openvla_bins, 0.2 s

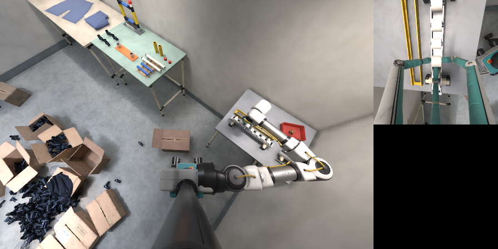R 482 4 989, 18 34 92, -93 36 5, 26, tips 0 -20 199, 19 12 200, -13 8 198. Base. Camera 1026, -1 -36 -93

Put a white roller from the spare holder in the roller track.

127 130 130 128 128 128 15 128 128 128 128 128 128 128 128 128 128 128 128
